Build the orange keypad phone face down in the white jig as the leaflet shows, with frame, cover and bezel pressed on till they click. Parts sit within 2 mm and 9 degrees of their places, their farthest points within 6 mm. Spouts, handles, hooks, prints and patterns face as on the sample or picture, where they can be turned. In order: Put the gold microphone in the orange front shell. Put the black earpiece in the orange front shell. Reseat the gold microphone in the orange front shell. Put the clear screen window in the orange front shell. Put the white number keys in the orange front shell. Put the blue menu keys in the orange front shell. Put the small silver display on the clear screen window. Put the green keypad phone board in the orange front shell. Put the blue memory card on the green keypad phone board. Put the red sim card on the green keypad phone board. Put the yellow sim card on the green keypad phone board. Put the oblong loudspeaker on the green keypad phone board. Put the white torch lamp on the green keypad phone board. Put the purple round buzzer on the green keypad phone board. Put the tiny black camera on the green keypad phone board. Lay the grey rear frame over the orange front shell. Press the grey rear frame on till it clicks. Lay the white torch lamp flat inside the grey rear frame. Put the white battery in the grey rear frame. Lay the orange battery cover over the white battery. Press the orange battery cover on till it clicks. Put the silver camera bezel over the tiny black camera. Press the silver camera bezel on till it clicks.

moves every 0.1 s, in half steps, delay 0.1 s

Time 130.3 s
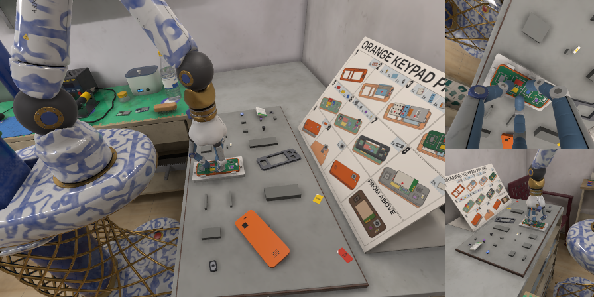C539 R482606360500600499600500505025t500480646i517510647m482510646e434479380

Ri502501500m498501500
Rt500498500
hold
R500498500
R500496500
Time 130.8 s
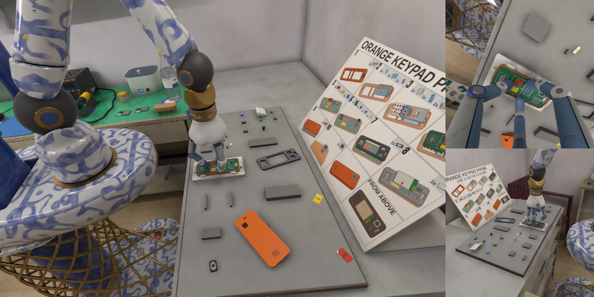C539 R482606360500600499600500505029t500478646i519511647m480511646e434479379

R500494500
R500492500
R500492500
R500494500
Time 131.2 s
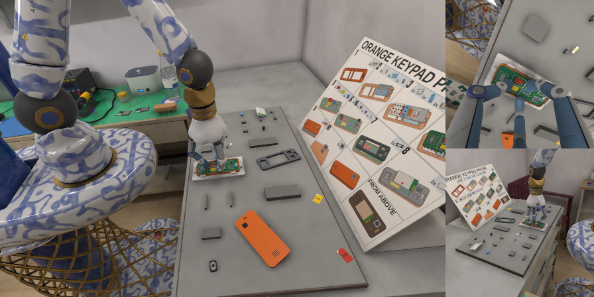C539 R482605360500600499600500505029t500478646i519511647m480511646e433478379

hold
hold
hold
R504496507t500505500i495497500m504498500
R506494515
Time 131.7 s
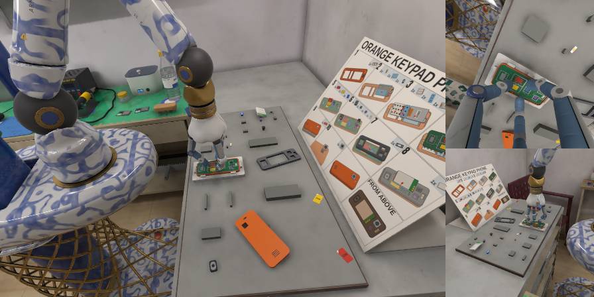C539 R482604360500600499600500505029t500478647i519511647m480511646e433478379

R509492531t500505500m504498500
R515490546t500504500i496498500m504498500
R521486563t500501500i499499500m501500500
R527482580t500508496i489493494m511494495
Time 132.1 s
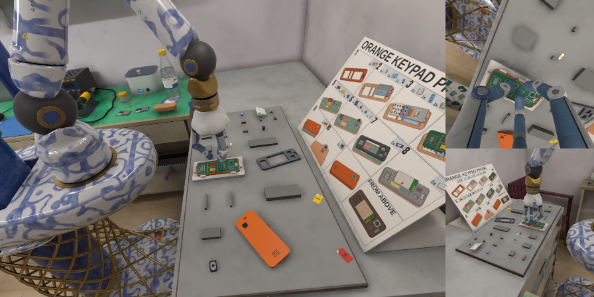C539 R485602368500600498600500505017t500484647i514508647m485509646e431479383

R532484593t500501500i499499500m502499500
R535490605500500500500t500505498i493496497m506496497e503522555
R536498609t500510495i487493492m512493492
R538504610t500498502i503502502m498501502
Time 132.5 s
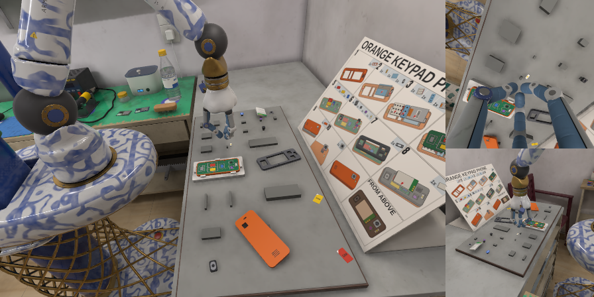C539 R492599390500600498600500505005t500489645i508504644m491505644e431483395

R538512608t500495503
R537518606
R533520597502500500500
R530520585
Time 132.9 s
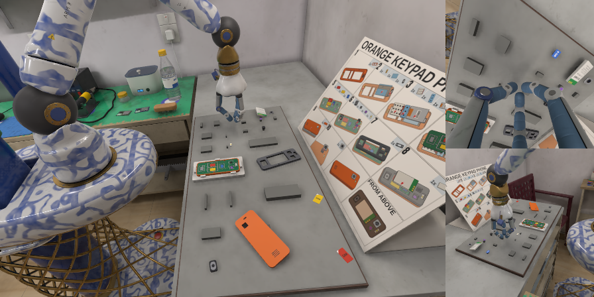C539 R500602411501600497600500505010t500487647i511506646m489506646e434490404

R526518568502500500500
R520514551
R512510534
R506508519
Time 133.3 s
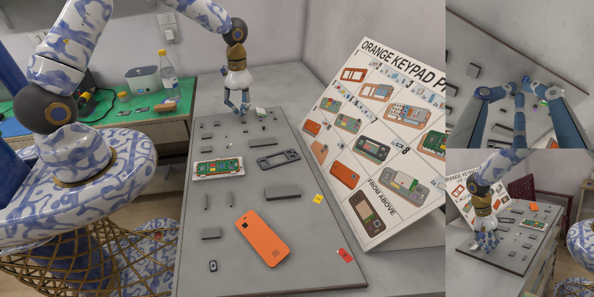C539 R506606427500600498600500505012t500486647i512507647m488507647e439500412

R504506509
hold
hold
R500498498
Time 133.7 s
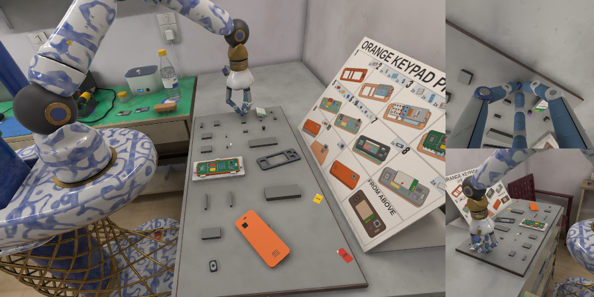C539 R506607429501600498600500505012t500486647i512507647m488507647e439501412

hold
hold
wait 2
R502498500
Re497504505
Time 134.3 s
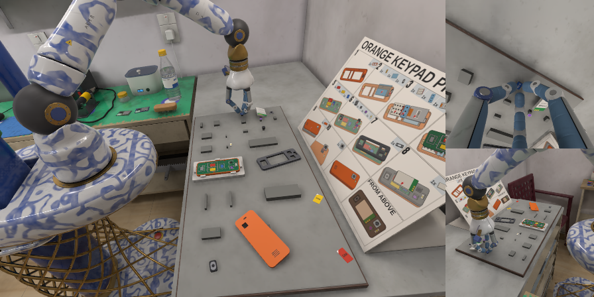C539 R507607429501600498600499505012t500486647i512507647m488507647e439501412

hold
hold
R500500498
R500502498
R500506500500502500500
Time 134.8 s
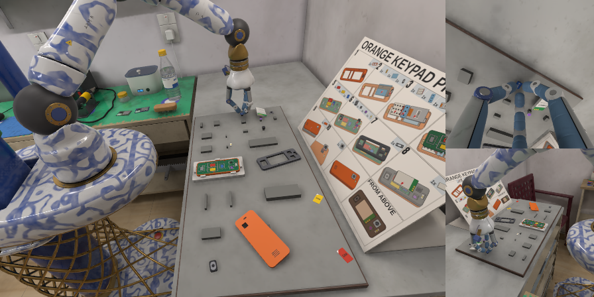C539 R507607429501600498600499505012t500486647i512507647m488507647e439501413

R500508500
R500506500
R500504498
hold
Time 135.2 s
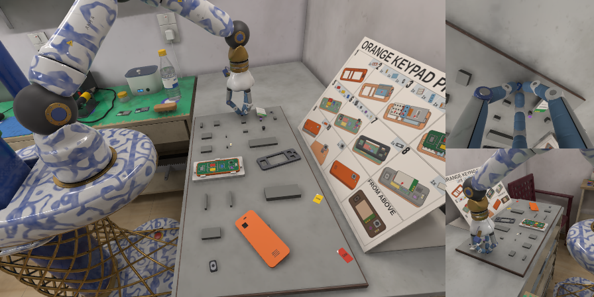C539 R507608429501600498600499504012t500486647i512507647m488507647e439502413

hold
R500500500
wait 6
Rt500505500i495497500m505497500
hold
Rt500505500i495497500m505497500
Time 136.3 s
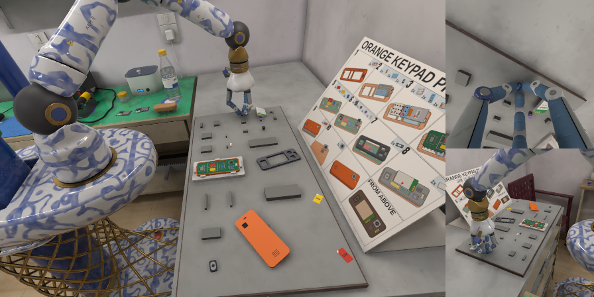C539 R507609429501600498600499504008t500488647i510506647m490506647e439502413

Rt500505500i494497500m505497500
Rt500505500
Rt500503498i495497497m504498497
Rt500504498i494496497m506497497
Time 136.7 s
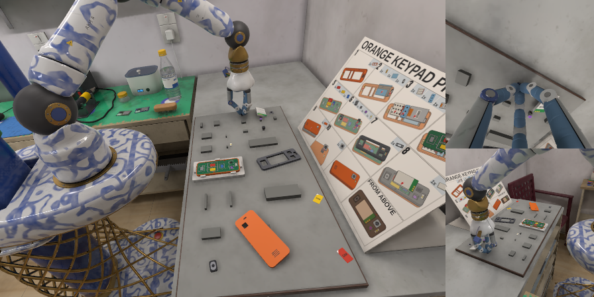C539 R507608429501600498600499504000t500492648i507504648m493504648e439502413

R500502500t500505498
hold
R500498500
R500496500
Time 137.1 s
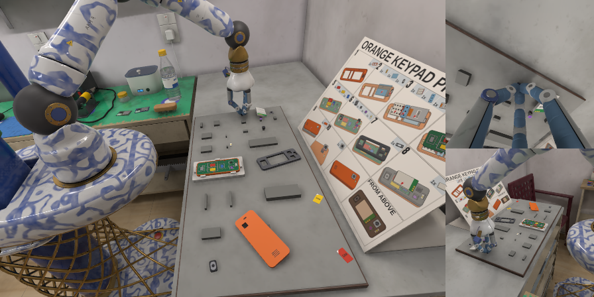C539 R507608429501600498600499504000t500493648i506504648m493504648e439502413

R500496500t500504498
R500492500
R500490500
R500490500
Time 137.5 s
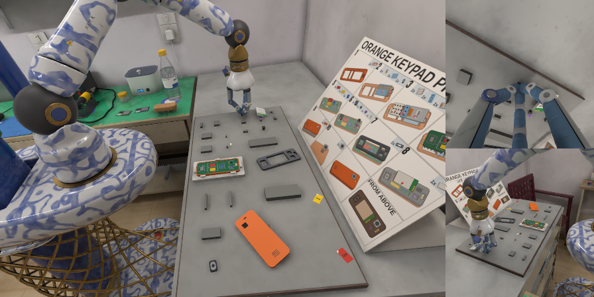C539 R507607429501600498600499504000t500493648i506504648m493504648e439501413

hold
hold
hold
R496496493
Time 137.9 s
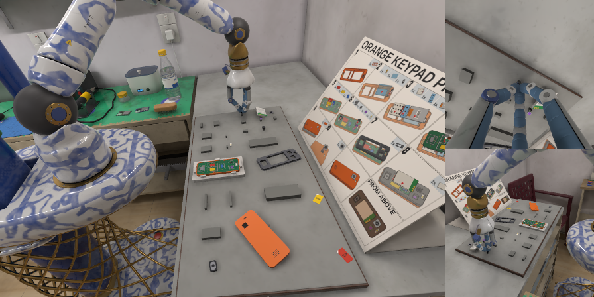C539 R507606429501600498600499504000t500493648i506504648m493504648e439501412

R494492483
R491488469
R488484456
R484480438
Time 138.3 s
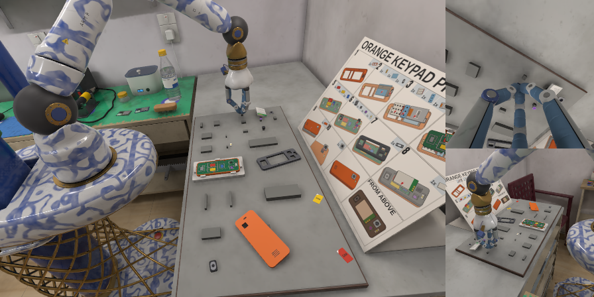C539 R505604422501600498600499504000t500493648i506504648m493504648e437496409

R479480421
R476482405
R474484395e484460457
R471490392
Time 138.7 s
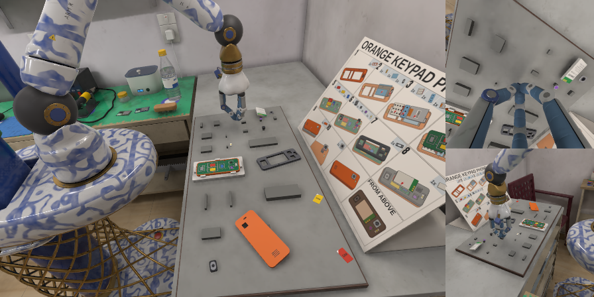C539 R500600406501600499600499504000t500493648i506504648m493504648e435489402

R471498392
R473506391498498500500
R473510393
R475514403
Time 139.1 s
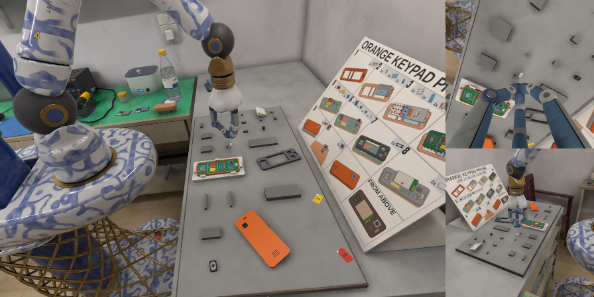C539 R493600379501600499600499505000t500493648i506504648m493504648e434481388

R478518413
R482516430
R486512448
R490512467
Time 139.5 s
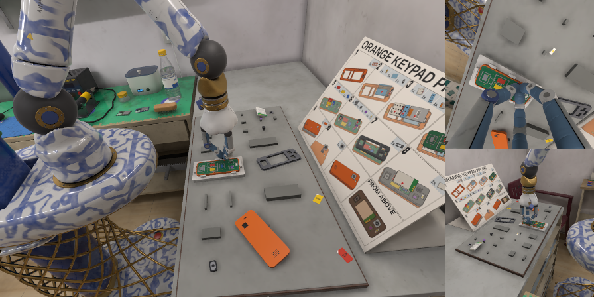C539 R488604363500600499600500505000t500493648i506504648m493504648e436480381

R495510481
R498504490
hold
hold
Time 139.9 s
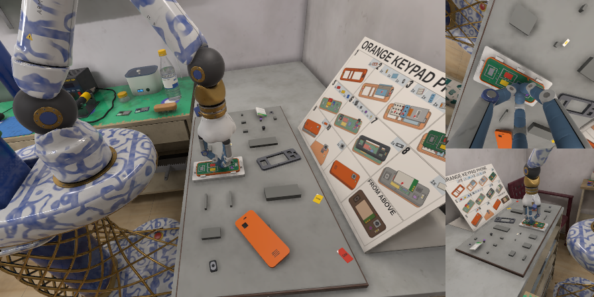C539 R487605360500600498600500505000t500493648i506504648m493504648e437481380

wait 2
R500502500
hold
R500502498
R500502498
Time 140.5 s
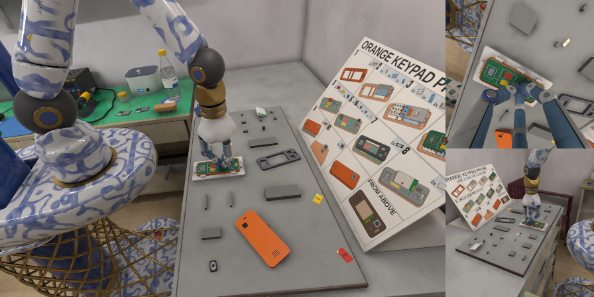C539 R487605360500600498600500505000t500493648i506504648m493504648e437481380

R500502500
hold
hold
hold
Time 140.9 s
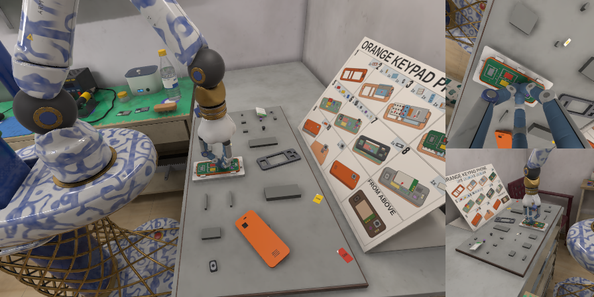C539 R487606360500600498600500505000t500493648i506504648m493504648e438481380

hold
R500502500
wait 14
Ri495497497
Rt500501499i498499498m502498498
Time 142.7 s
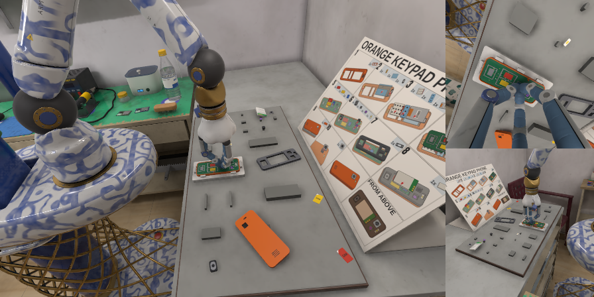C539 R487606360500600498600500505000t500493648i506504648m493504648e438481380

Rt500496499i503501499m498501499
Rt500493499i506503499m495503499
Rm495503499
hold
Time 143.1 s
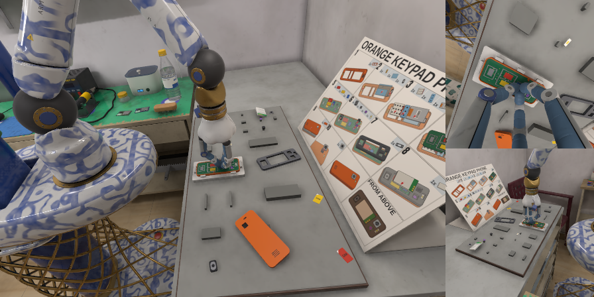C539 R487606360500600498600500505006t500488647i509505647m491505647e438481380

hold
hold
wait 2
R500498500
R500496500
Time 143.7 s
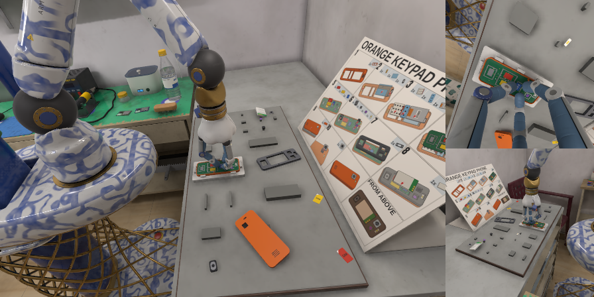C539 R487606360500600498600500505012t500486647i512507647m488507646e438481380

R500494500
R500494500
R500492500
hold
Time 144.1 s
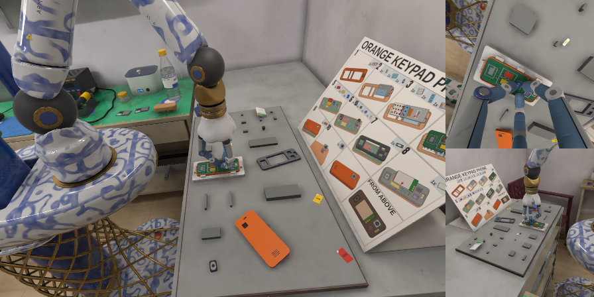C539 R487604360500600498600500505012t500486647i512507647m488507646e437480380

R500496500
hold
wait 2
Rt500494500i506503500m494503500
R498500499496500501500t500491500i508505500m492505500
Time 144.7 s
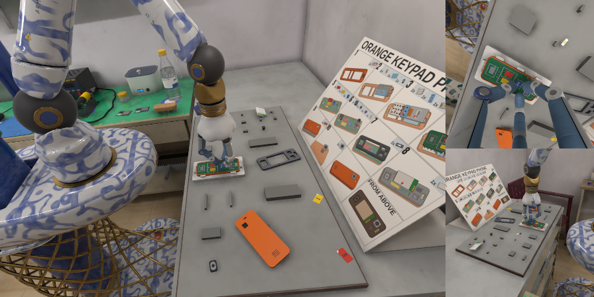C539 R487604360500600498600500505013t500485647i512507647m488507646e436480380

R495500495495500503500
R494500491493500504500
R493500487487500507500t500499500
R491500486483500508500e502514534
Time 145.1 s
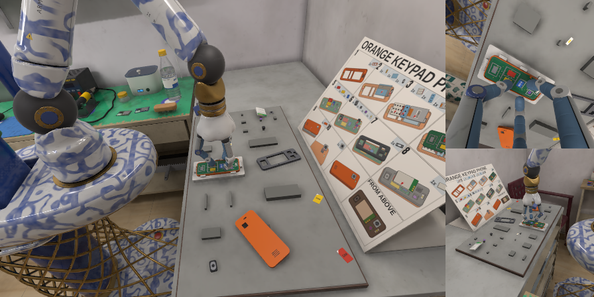C539 R486604359498600493600503505030t500477647i520511647m480511646e437481383

R491500488485500508500e501512531
R493498489491500504500e501508520
R496500493495500503500e501506514
R497502497497500503500e502504508
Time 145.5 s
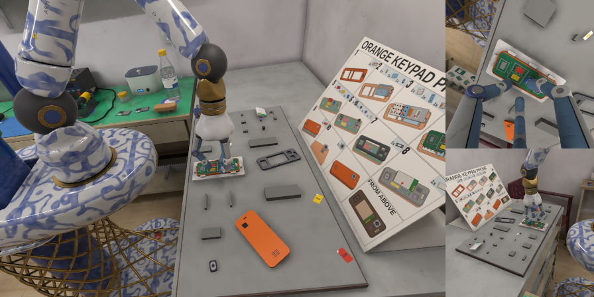C539 R485604356493599484600508504031t500477647i520512647m480512646e437483388

hold
R500498500498500500500
hold
R500500500
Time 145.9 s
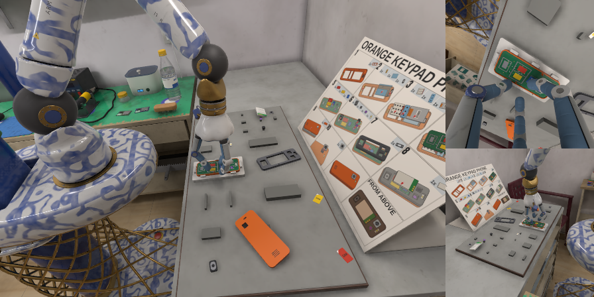C539 R484604356492598483600509504031t500477647i520512647m480512646e437483389

hold
hold
R500502500
R500504500
R500506500
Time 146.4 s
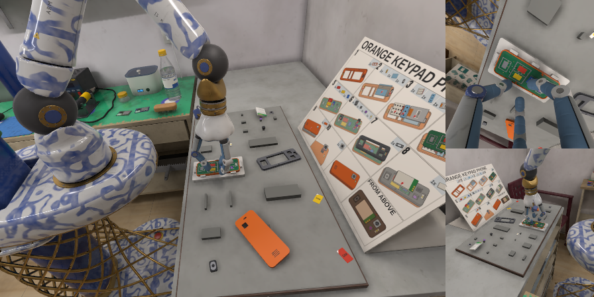C539 R484604355492598483600509504031t500477647i520512647m480512646e437484389

R498506500
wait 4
Ri502500501
hold
hold
R500502500
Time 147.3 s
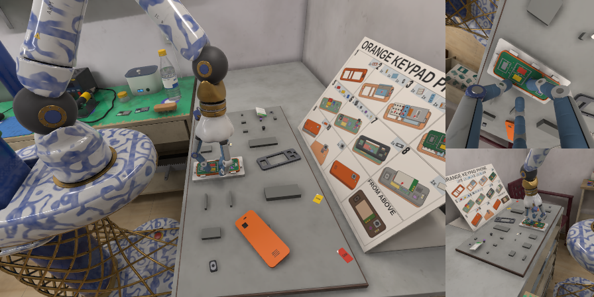C539 R484605356492598483600509504030t500477647i519511646m480512646e438484389

R502502501i503500501
hold
Ri503501501
R500500502i503502501
hold
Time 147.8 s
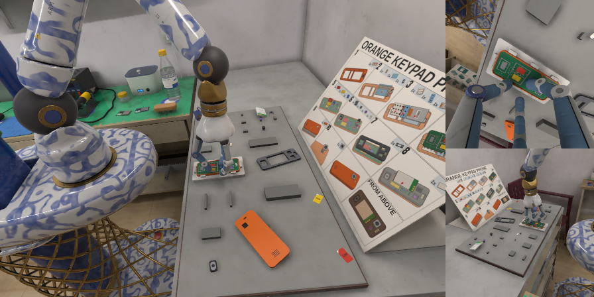C539 R485605356492598483600509504030t500477647i519510646m480512646e438484389

R500498502i503502501
R500496500
R500494502
R501494506i499500500
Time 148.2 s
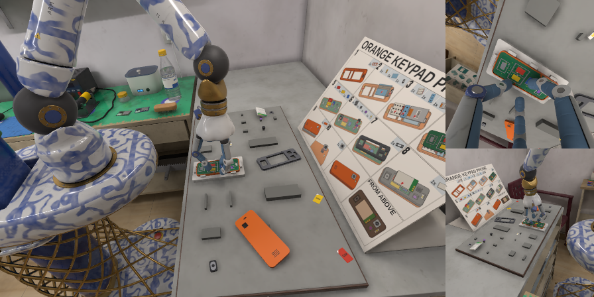C539 R485604356492598483600509504032t500477647i522512647m480512646e437484389

R505494511
R506494517i498499500
R505496521
R505498519
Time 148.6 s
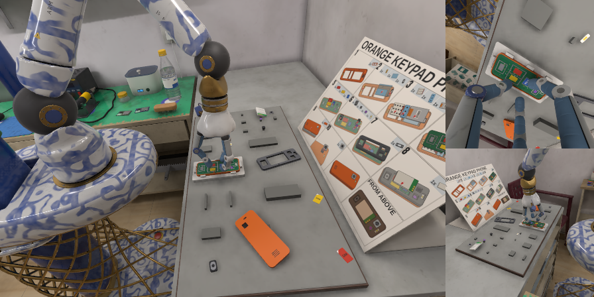C539 R486603359492598483600509504031t500477647i521512647m480512646e436484390

R503500514
R501500506
hold
hold
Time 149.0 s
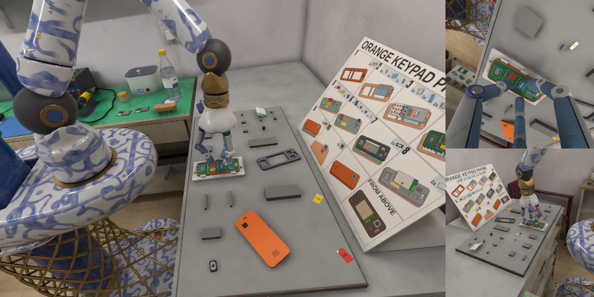C539 R486603362492598483600509504031t500477647i520511647m480512646e436484391

R502500500502500500500t500495500i504503500m496502500
R504500499503500497500
R506500499507500494500
R510500498508500490500
R516498496511500487500
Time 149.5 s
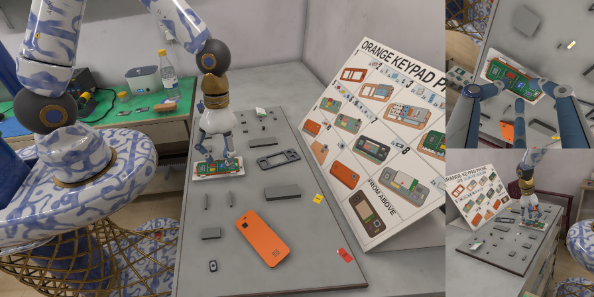C539 R487603362495599486600506505039t500472647i524514647m476514646e436483388

R518498496515500484500
R516500496515500484500
R512500497512498489500
R508498498506500492500
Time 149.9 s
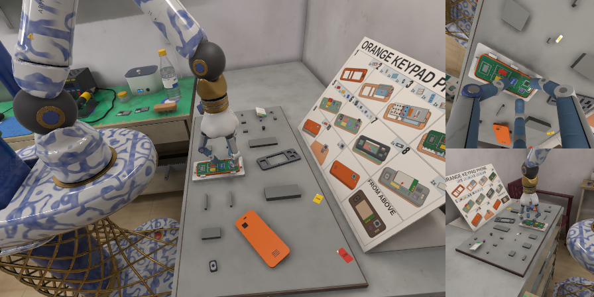C539 R491603361506600496600494505040t500472647i524514647m476514646e436480381

R503498497503500495500
hold
R500500500502500500500
hold
